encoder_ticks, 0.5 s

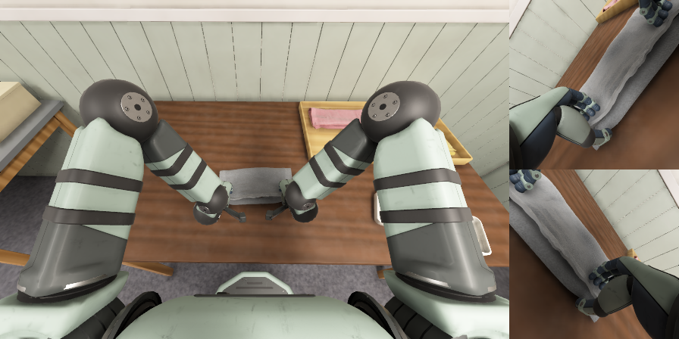R joints 117 2 33 129 45 50 21, 431 -102 17, 13 0 -99, 99 9 12, 36, tips 13 15 104, 17 64 105, 3 64 105, -10 64 102. L joints 118 -1 33 130 46 49 26, 424 94 18, 12 -1 -99, -99 9 -12, 34, tips 13 -16 104, 18 -62 105, 3 -63 105, -11 -63 102. Torso joints 701. Base. Head 0 55. Camera 126 0 623, 57 0 -82, 0 -100 0
3376,2072,2418,3520,2561,2613,2285,36,13,15,104,17,64,105,3,64,105,-10,64,102,3385,2033,2418,3531,2572,2608,2341,34,13,-16,104,18,-62,105,3,-63,105,-11,-63,102,701,0,0,2048,2049,2675

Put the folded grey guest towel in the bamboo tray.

3375,2084,2413,3502,2532,2599,2245,23,13,22,105,17,58,105,3,56,105,-10,55,102,3384,2045,2413,3514,2545,2596,2304,20,13,-22,104,18,-53,105,3,-56,105,-11,-53,102,700,0,0,2048,2048,2675
